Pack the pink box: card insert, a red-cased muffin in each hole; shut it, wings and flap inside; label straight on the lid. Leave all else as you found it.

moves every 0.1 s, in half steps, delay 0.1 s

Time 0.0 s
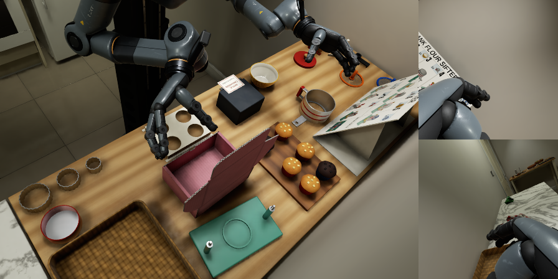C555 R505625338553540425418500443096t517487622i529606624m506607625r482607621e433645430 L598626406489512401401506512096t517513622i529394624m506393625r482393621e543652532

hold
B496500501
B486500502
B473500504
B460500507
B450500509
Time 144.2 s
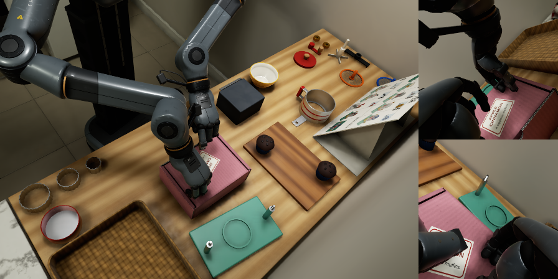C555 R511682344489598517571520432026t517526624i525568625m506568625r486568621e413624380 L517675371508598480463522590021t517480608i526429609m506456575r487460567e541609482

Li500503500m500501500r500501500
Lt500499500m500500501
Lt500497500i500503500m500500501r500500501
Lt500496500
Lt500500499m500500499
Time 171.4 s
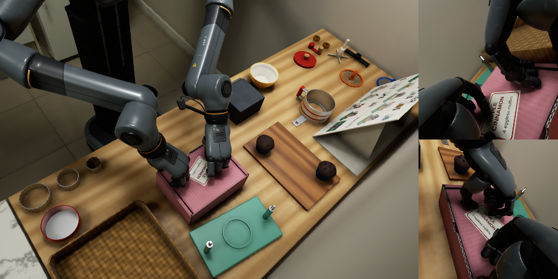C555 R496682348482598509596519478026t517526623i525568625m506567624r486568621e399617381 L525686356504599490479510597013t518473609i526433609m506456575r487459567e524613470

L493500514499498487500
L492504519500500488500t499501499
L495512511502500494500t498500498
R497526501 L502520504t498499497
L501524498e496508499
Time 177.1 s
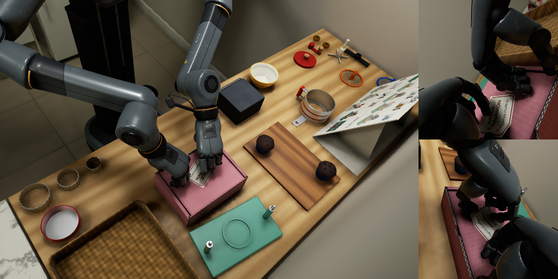C555 R496682349482598509596519478025t517526624i525567625m506567624r486568621e400617380 L521683356513599490481513597013t517474608i526433608m506456575r487459567e524613470

R497526498m500515504 L501498491
L501498491
R498526499m500515504 Lt501500500
hold
Rm500515504
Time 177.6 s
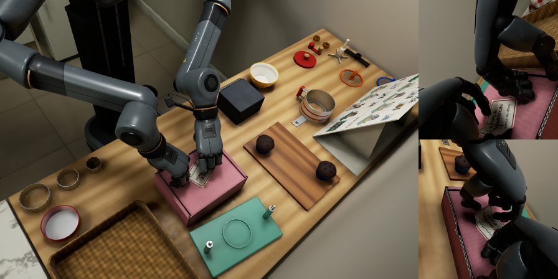C555 R496682349482598509596519478026t517526624i525568625m506568624r486568621e399617380 L521682355513599490481513597014t517475608i526433608m506456575r487459567e523612470

hold
L503504495
Ri501508502 L504502493
L504500491
L502498489
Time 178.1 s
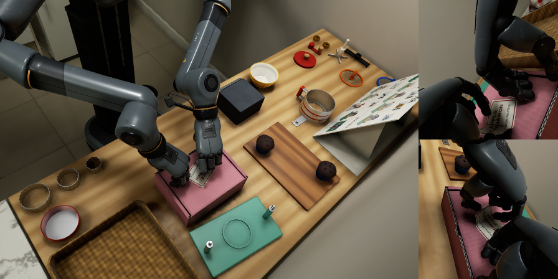C555 R496682349482598509596519478026t517526624i525568625m506568625r486568621e399617381 L521681355512599490481513597014t517475608i526433608m506456575r487459567e523612469

Rm500515504 L501498491
L501500491
Rm500515504 L503500492
L503498492
hold
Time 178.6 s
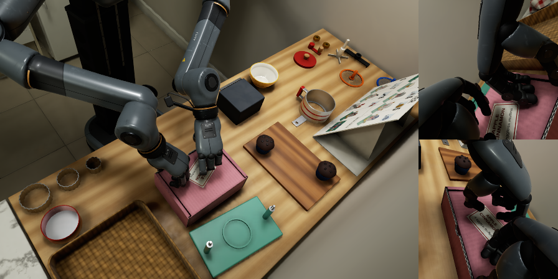C555 R496682349482598509596519478026t517526624i525568625m506568625r486568621e399617381 L521680354513599490481513597014t517475608i526433608m506456575r487459567e522612469

Ri501507501
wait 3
R498506499 L504510501
R501488496504502505500 L506518509
R516482479503510502500 L507520514
R529484464502520501500i500496499m500509502 L511520517
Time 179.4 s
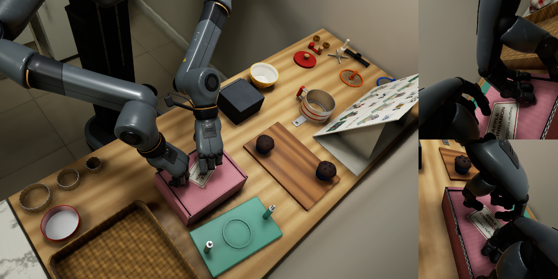C555 R497680347481598511595521476036t517526624i526575626m506581628r486568621e400616380 L522682355513599490481512597014t517475608i526433608m506456575r487459567e525612470

R534490455502526501500i499494499m500493499 L508522517
R535496451499528502500i499494499m500488498 L507524514e507504504
R533506453499528502500m500488497 L503516507e502500501
R530512458500524500500m500492497
R518520473498514499500
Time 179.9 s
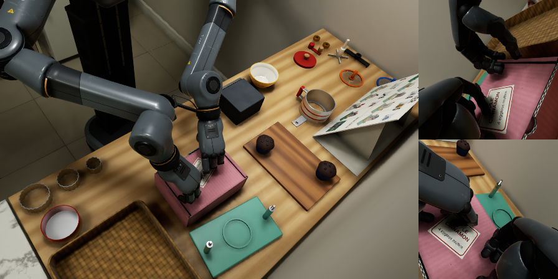C555 R505680336483597515587522455028t517526624i525568625m506571626r486568621e413621379 L523686358512599490481512597014t517475608i526433608m506456575r487459567e527613472

R505526492
R499524502
R496522502
R496528502
R496530502m500502501
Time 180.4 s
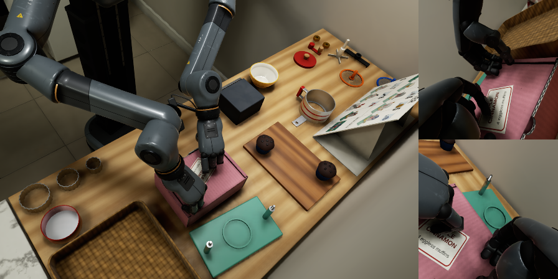C555 R507682333486598514585519451023t517526624i525565624m506565624r486568621e415622379 L523686359513599490481513597014t517475608i526433608m506456575r487459567e527613472

R497530505i500504501m500504501
R496530507m500505502
Ri500506502m500506502r500501501
R496528507m500507503
Ri501507502
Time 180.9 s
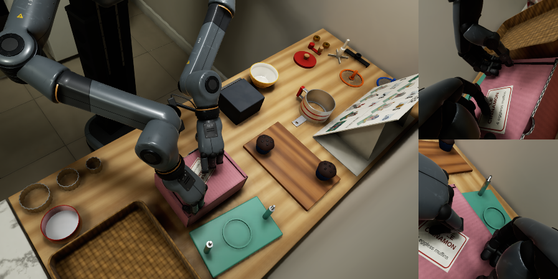C555 R508682333486598513585519451023t517526624i525565624m506565623r486568621e414623379 L523686359513599490481513597014t517475608i526433608m506456575r487459567e527613472

Ri501508502m500508503
R497530508i501509502r500501501 L504504498
Rm500509503 L504510498
Ri501510502r500502501 L501518498
R498530506m500510503 L501522496
Ri501510502r500501500 L501526496
Ri501510502m500509503 L500528493
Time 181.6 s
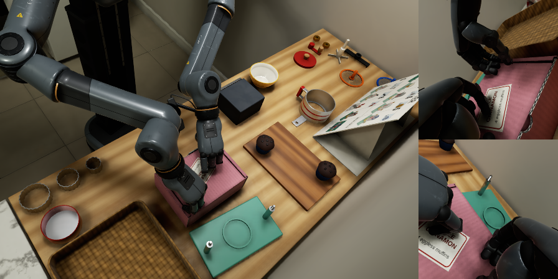C555 R507682333486598512585519451025t517526624i525567624m506568624r485569622e415623379 L523687359513599490481513597013t517473606i526433608m506456575r487459567e526614472

L500528488t501502503
R499532502i501509502m500508503r500499500 L498526484
L497526483
Rm500507503 L497528483t503502504
L497528483t503503504
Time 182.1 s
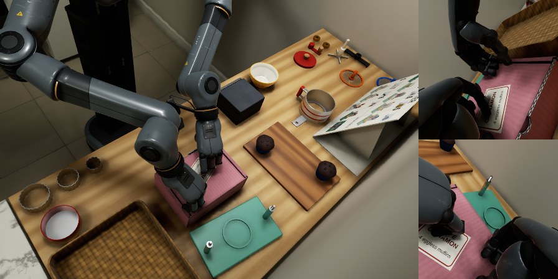C555 R507682334486598513585518451027t517526623i525569625m506569624r485569621e414623379 L522687358513599490481512597013t515474606i526433608m506456575r487459567e524615471

Rm500506503 L498528482t504503504
L498528482
L495530482t505502504
L495530482t506502504
Ri501507502m500505503 L495530482
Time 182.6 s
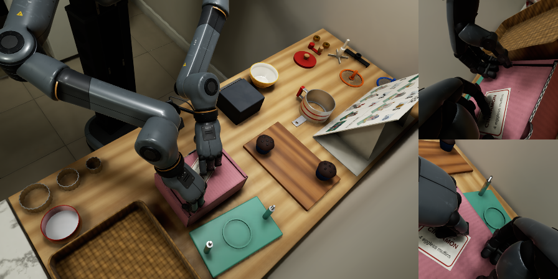C555 R507682334486598512585518451027t517526623i525569625m506569625r486568621e414623379 L522687357513599490481512597015t515476608i526433608m506456575r487459567e521615469

L493532481t507500503
hold
Lt508498502
Ri501508501 Lt509497502
Rm500504503 Lt509496502
Rm500504502 L493532486t509495502
L495530490t510494501
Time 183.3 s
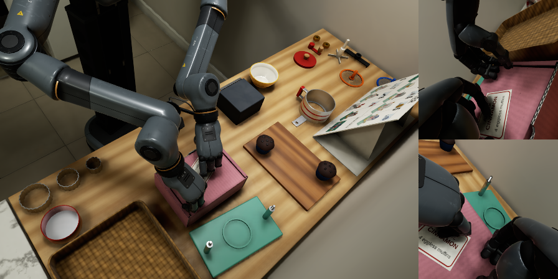C555 R507682334486598512585518451026t517526623i525568625m506569625r486568621e414623379 L522686356513599490481512597017t515478608i526433608m506456575r487459567e520616469

R500534500 L496526495
Ri501508500 L498522496t509493501
R499534502507500504500 L498518496t508494500
Ri501509501 L497514493t507494500
L496510492
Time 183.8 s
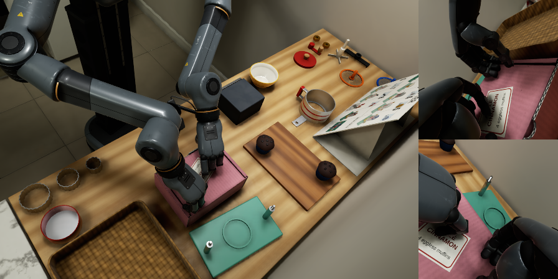C555 R508682334486598513585519450025t517526623i525567624m506567624r486568621e414623379 L523686358513599490481512598013t520474608i526433608m506456575r487459567e524615470

L494506491t505495499
Rm500507503 L493504488t504496498
Ri501510502 L492500490t503496498
L492496490t502495498
L497496491t499497498
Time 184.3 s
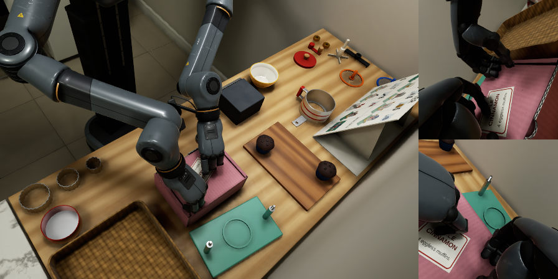C555 R508682334486598513585519451025t517526624i525567624m506567624r486568621e414623379 L522685357512599490481512597011t523472608i526433608m506456575r487459567e525614471

R496532502m500508504 L503502495t495502500
Ri501510502 Lt495504500
hold
R496532502i501511502
Rm500509504
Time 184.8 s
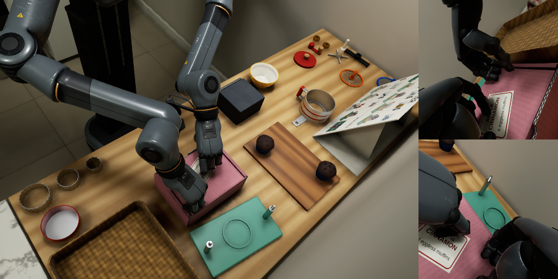C555 R508682334486598513585519451025t517526624i525567624m506567624r486568621e415623379 L522685357513599490481513597013t517474607i526433608m506456575r487459567e525614471

hold
Ri501512502 L504506493
hold
Rm500510504 L502506494
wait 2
Ri501513502 L503510502
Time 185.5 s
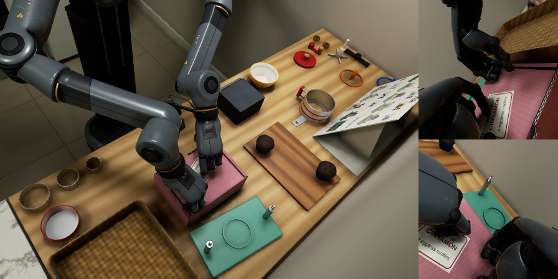C555 R508682334486598513585519451025t517526624i525567624m506567624r486568621e415623379 L522685357513599490481513597013t517474607i526433608m506456575r487459567e524614470

R496532502m500511504 L503514507
L506520506
L508524503
L507524497
L504528493t500501502
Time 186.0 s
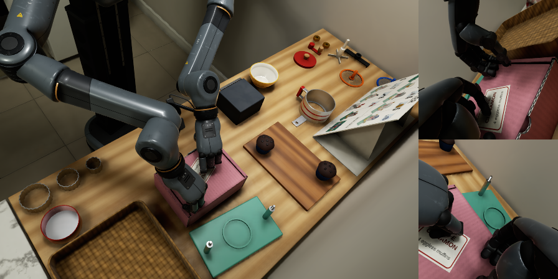C555 R507682334486598513585519451026t517526624i525569625m506569625r486568621e414623379 L522687359513599489481513597012t518473605i526433608m506456575r487459567e526615472

L504530491
Rm500509503 L503532488t500502504
L503532485t500503504
Ri501509501m500507503 L502532482t500503505i500500501
Ri501508501 L500532481
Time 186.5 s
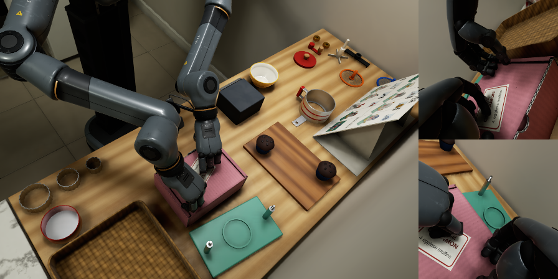C555 R507682334486598512585519450028t517526624i526571625m506570625r486568621e414623379 L521687359513599490481512597012t516473605i526433608m506456575r487459567e524616471

L500532481t502503504
Ri501507500m500506502 L500534481t503503505
Rm500505502 L500534481
Ri501506500 L500534481t504503505
L500534481t505503505
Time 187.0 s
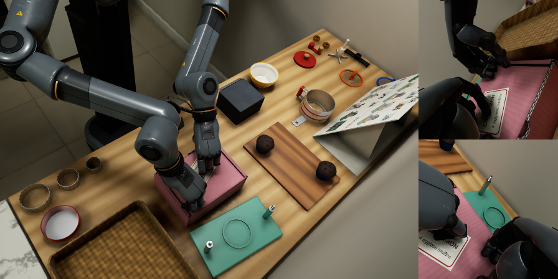C555 R507682334486598512585519450028t517526624i526571625m506570625r486568621e415623379 L521687357513599491481512597014t515475607i526433609m506456575r487459567e522616470

Ri500505501m500505503 L499536483
Ri500504501 L498536482t506501504
Rm500504503 Lt507500504
Ri500503501 Lt507499503
Lt507498503
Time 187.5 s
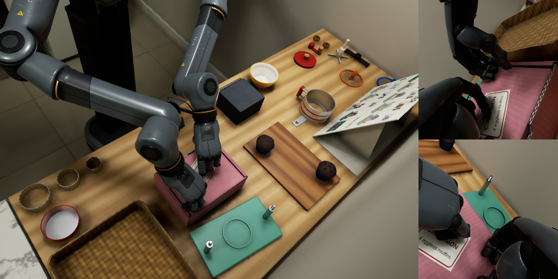C555 R507682334486598512585519450027t517526624i526570625m506569625r486568621e415623379 L521686357513599491481512597017t515478608i526433609m506456575r487459567e521616469

Ri500503501 Lt507497503
Ri500503501 Lt508496503
Rm500504502 Lt508495502
Ri500502501 L495538482t508494502
L493538481t508493501
L492538480
Ri500502501 Lt508491500
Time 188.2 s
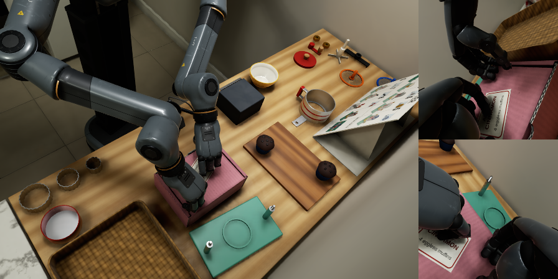C555 R507682334486598513585519450026t517526624i526569625m506568625r486568621e415623379 L521686357513599491481511598018t516478608i526433609m506456575r487459567e520616469

Lt509490499
hold
Ri500502500 L492536480t509489498
hold
L494532484e492508497
Ri500501500 L496528488t509489498
L495524490
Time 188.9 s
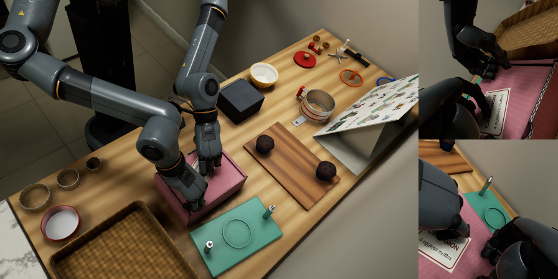C555 R508682334486598513585519450025t517526624i525568624m506567624r486568621e415623379 L522687357513599491481511598015t518476606i526433609m506456575r487459567e522615469

Rm500505502 L495518490
Rm500506502 L495514490
Ri500503501m500507502 L493512488
L493512488t505492500
Lt504492500
